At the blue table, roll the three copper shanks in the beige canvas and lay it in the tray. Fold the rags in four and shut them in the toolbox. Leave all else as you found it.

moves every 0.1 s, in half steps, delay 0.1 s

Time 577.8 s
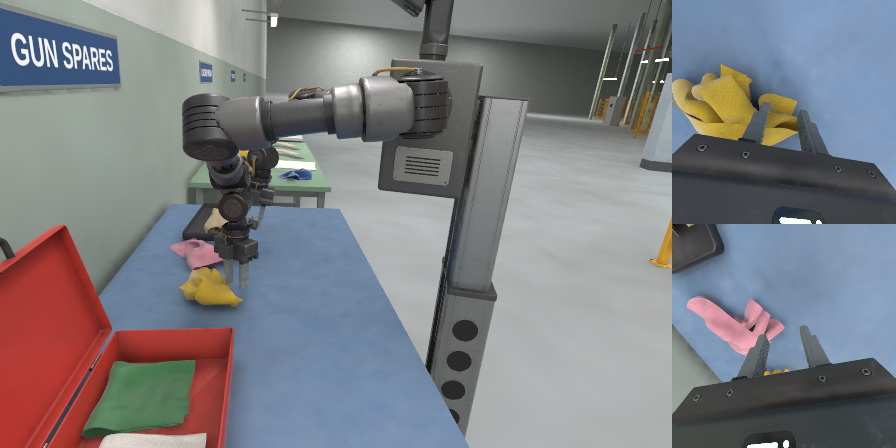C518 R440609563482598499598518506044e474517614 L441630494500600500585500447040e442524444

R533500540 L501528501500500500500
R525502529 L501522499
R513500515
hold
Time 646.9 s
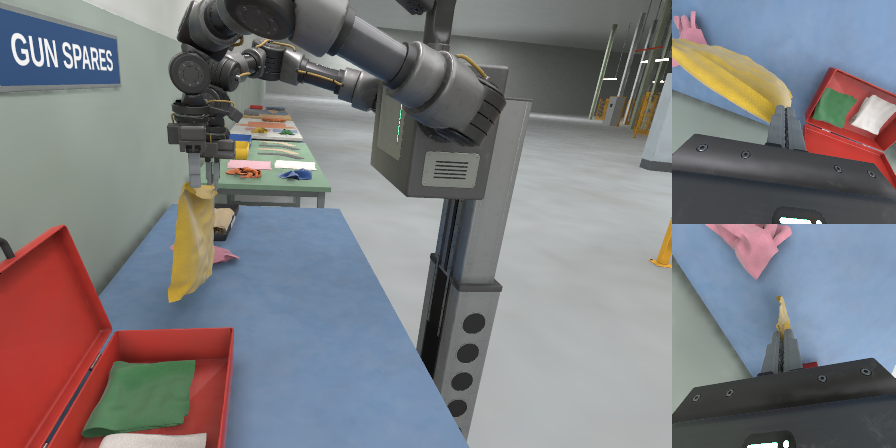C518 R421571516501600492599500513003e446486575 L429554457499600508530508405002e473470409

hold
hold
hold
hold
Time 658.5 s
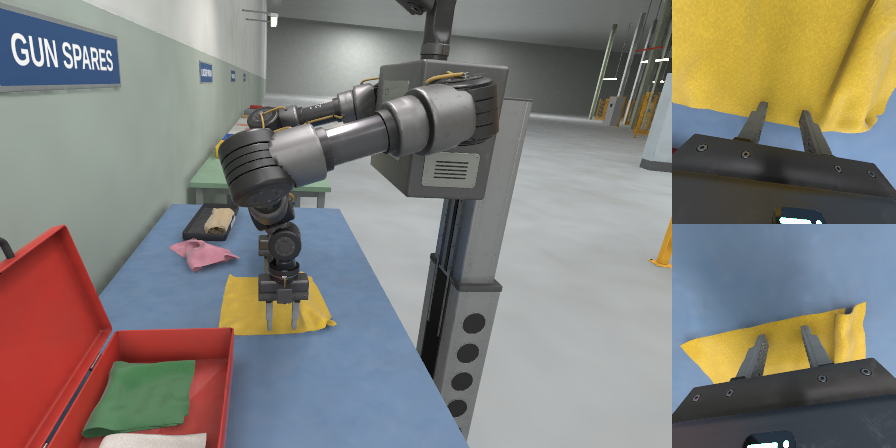C518 R465637523500600500598500519047e448534571 L476637461500600500598500519046e469533411

R500502500 L500502500
R500504500 L500504500
R500506500 L501506501
R501506501500500500497 L501506501
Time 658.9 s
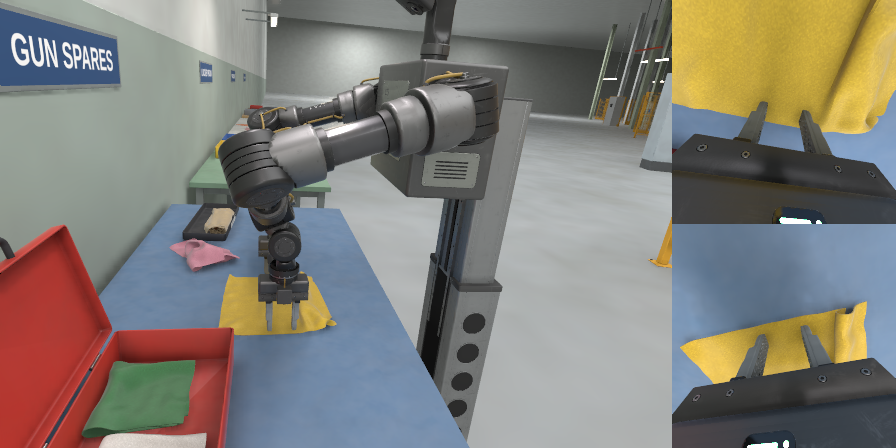C518 R465637523500600500598500518047e448534571 L476637461500600500598500519046e469533411

R501506501500500500509
R500506500500500500492 L500506500500502500492
R499504501 L500504500
hold
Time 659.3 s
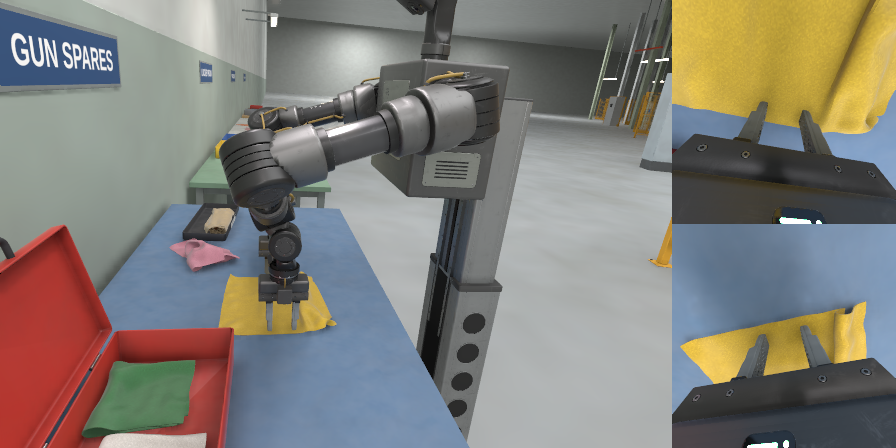C518 R465637523500600500598500518040e448534571 L476637461500600500598500518038e469533411

hold
R500504500
hold
R500504500500500500494 L500504500500500500495
hold
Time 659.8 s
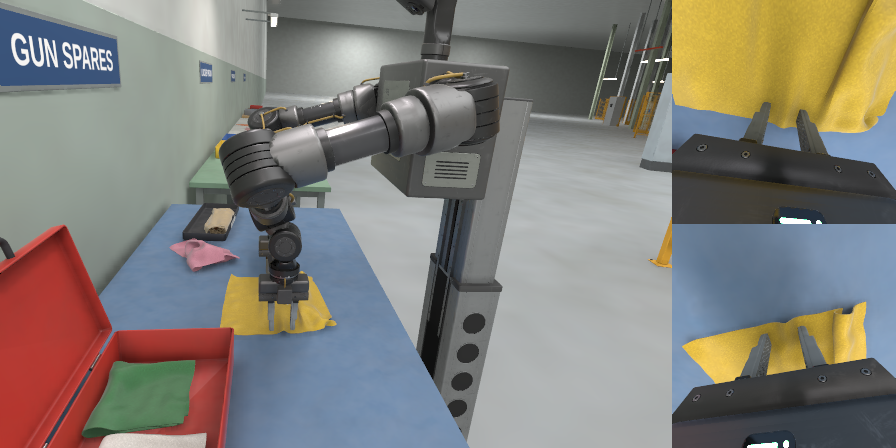C518 R465637523500600500598500518033e448534571 L476637461500600500598500518033e469533411

hold
hold
R500506500500500500494 L500504500500500500494
hold
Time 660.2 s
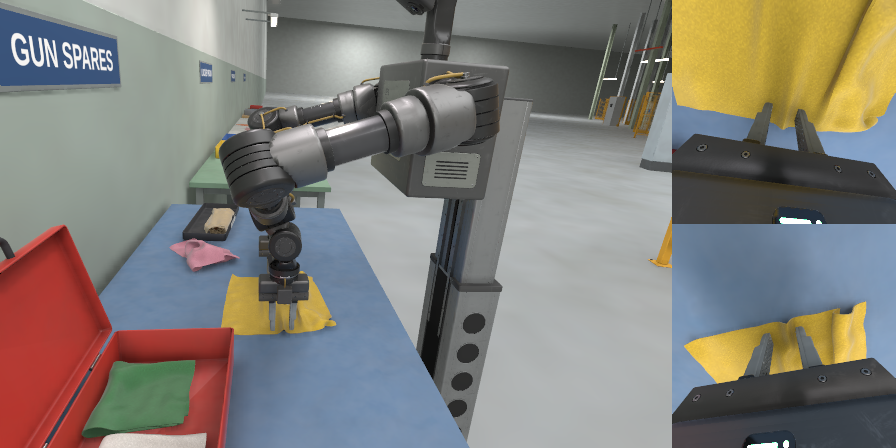C518 R465637523500600500598500518027e448534571 L476637461500600499598500518027e469533411

R500504500
hold
R500504500500498500494 L500504500501500499494
hold
hold
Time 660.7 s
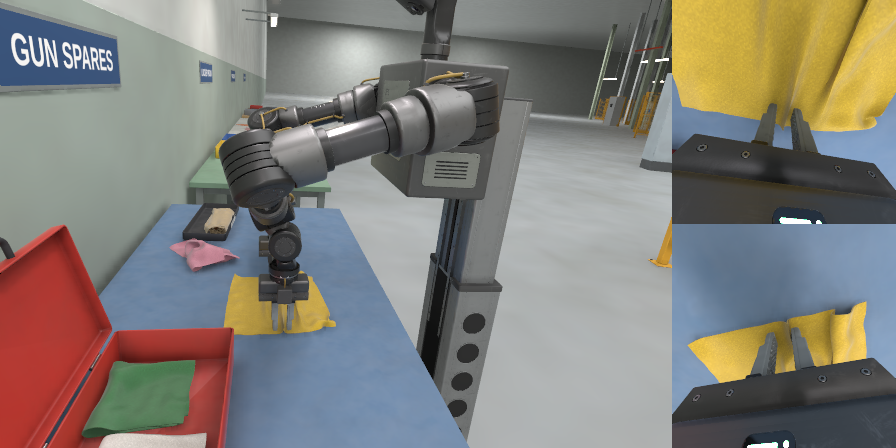C518 R465637523500600501598500519021e448534571 L476637462500600500598500518022e469533411

hold
R499506501500500500494 L500506500500500500494
hold
R500504500 L500504500
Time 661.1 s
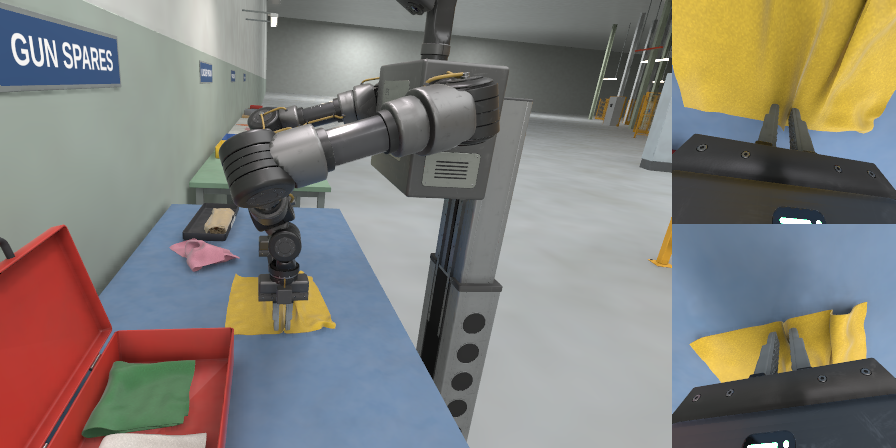C518 R465637523500600501598500519016e448534571 L476637462500600500598500518016e469533411

hold
R500504500500500500494 L500504500500500500495
hold
hold
L501506499
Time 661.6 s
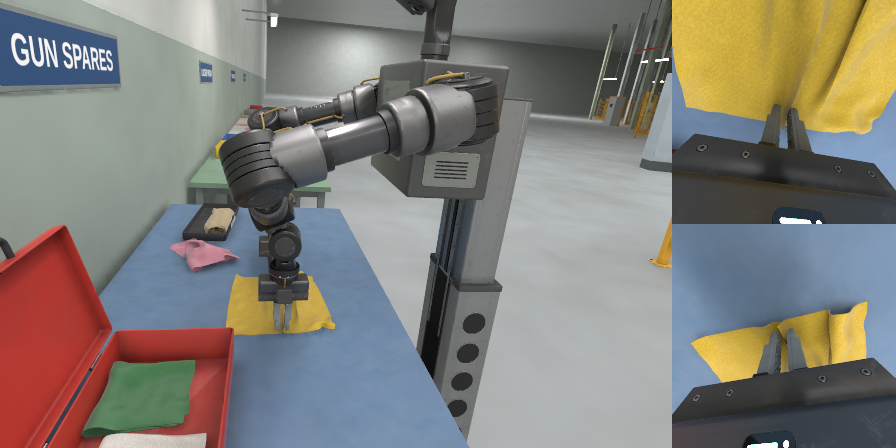C518 R465637523499600501598500519010e448534571 L476637462500600500598500518011e469533411

R499506501500500500497 L501506499500500500496
L501504499
R499504501 L499504499500500500503
hold
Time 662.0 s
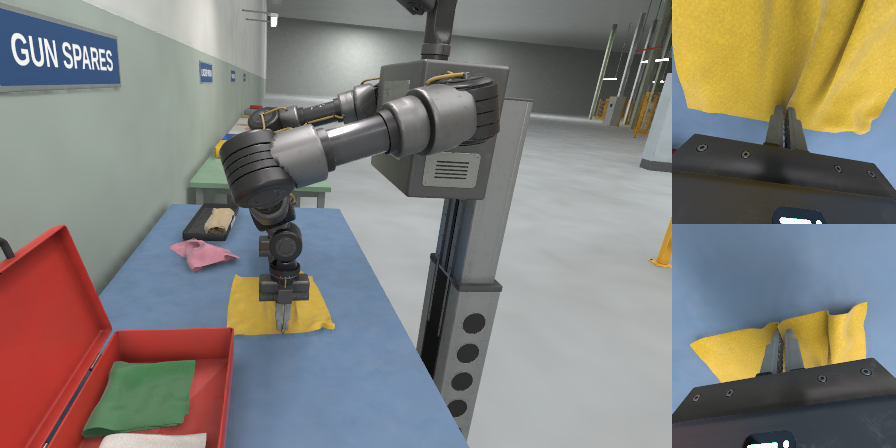C518 R465637523499600501598500519005e448534571 L476637462500600500598500518005e469533411

R497504500500502500495 L499506499500500500495
hold
R499506501 L500504500
hold
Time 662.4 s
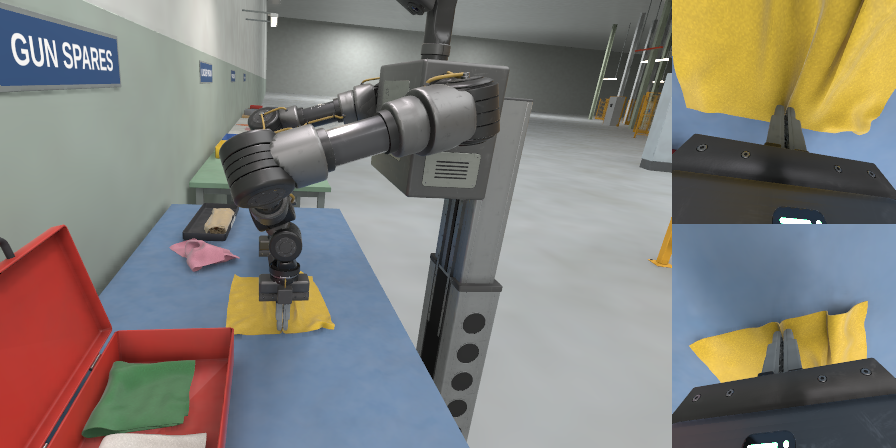C518 R465637523499600501598500518002e448535571 L476637462500600500598500518003e469533411

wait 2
R497490500 L499490499
R497476500 L497474497
R496454499 L494454497
R496440499499498499500 L496442499
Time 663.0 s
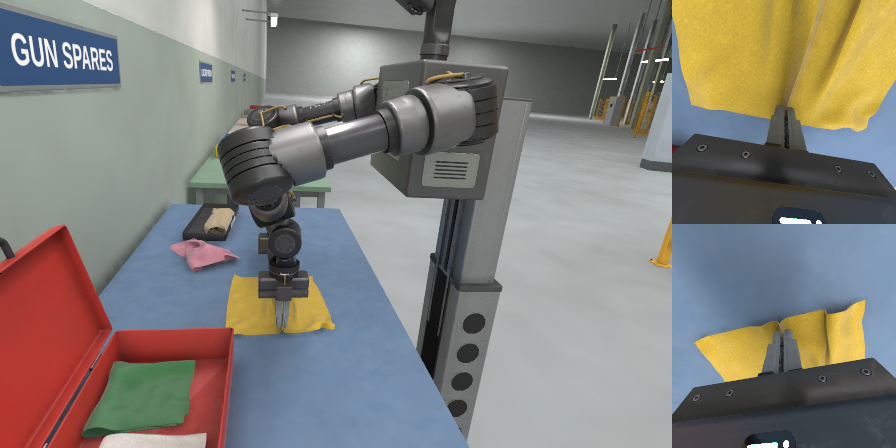C518 R464631523499600500598501518002e447532572 L475631461500600500598500518003e468530410

R496432499 L494434500
R496434499 L494432500
R494434500e490444502 L494432497e491442495
R493434499 L494432497e493442496
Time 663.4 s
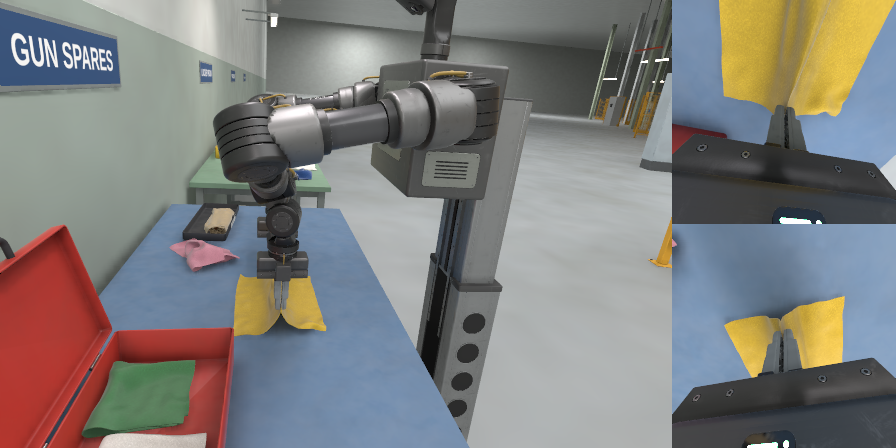C518 R463618523500600500598500519002e445522573 L474618461500600500598500518003e467520409

R493434499 L494434497e494440494
R496434499 L496436499
R494432500 L494434500
R496436499 L494436500
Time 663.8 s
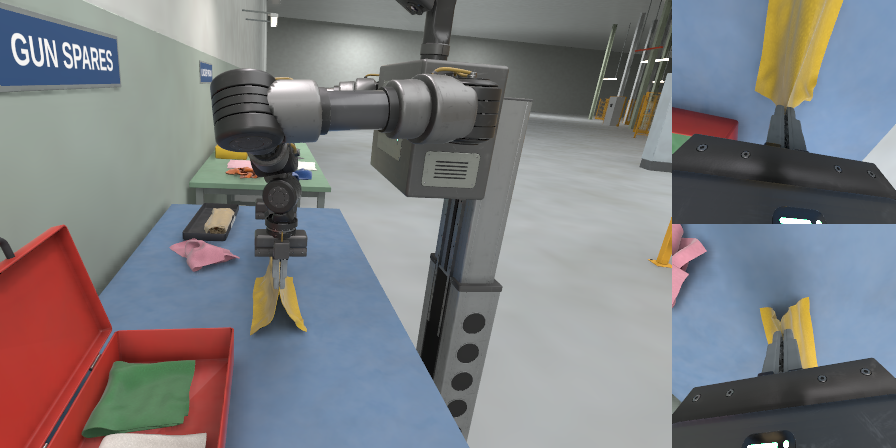C518 R462607523500600500598500519002e444511574 L473607461500600500598500518003e466509408

R494448500 L496446499
R497464500 L497462497
R499480499 L499482499501500499500
hold
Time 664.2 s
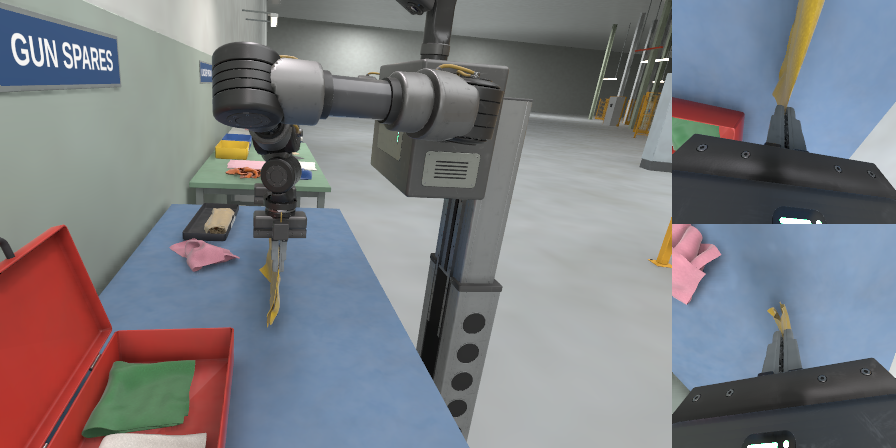C518 R461598523500600500598500519002e444505575 L472598460500600500598500519003e466502407

hold
hold
hold
hold
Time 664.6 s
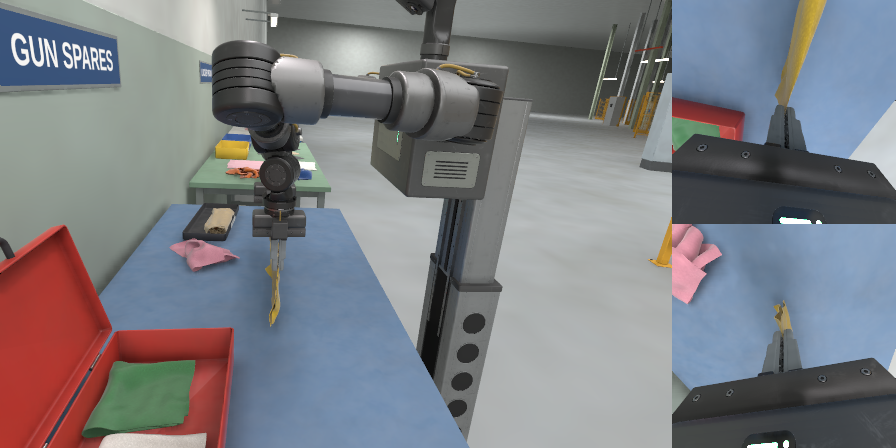C518 R461599522500600500598500519002e444504574 L472599460500600501598500518003e466502406

hold
hold
hold
hold
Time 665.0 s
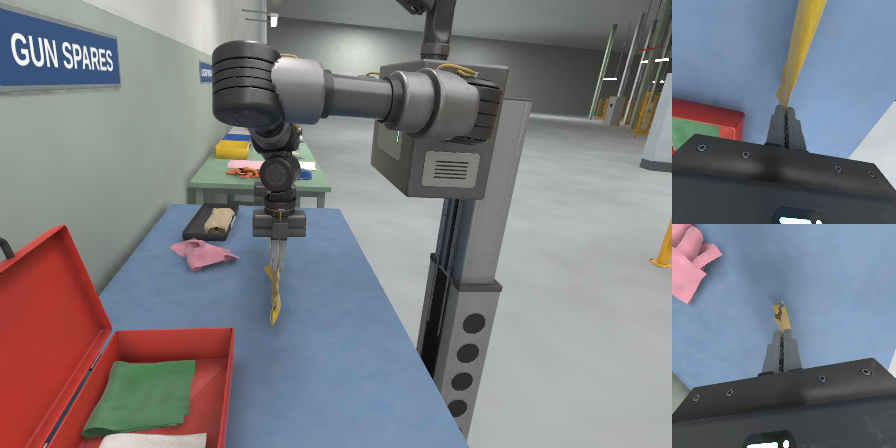C518 R461599522500600500598500519002e444505574 L472599460500600500598500518003e466502406

hold
hold
hold
hold
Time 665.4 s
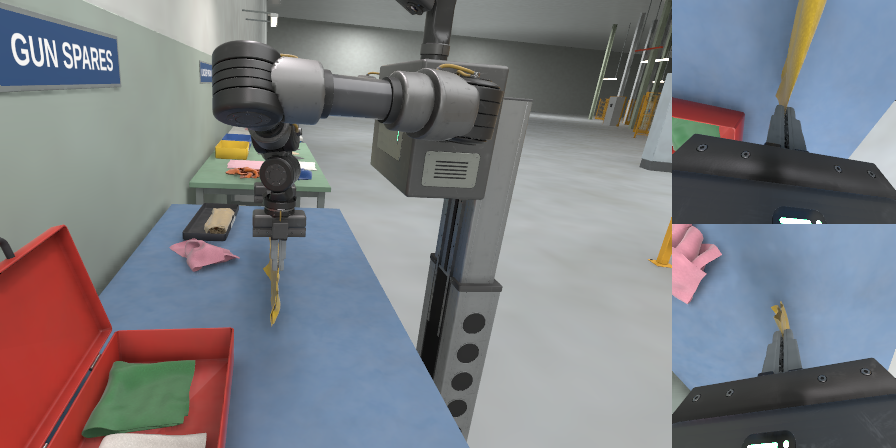C518 R461599522500600500598500519002e444505574 L472599460500600500598500518003e466502406

hold
hold
hold
hold
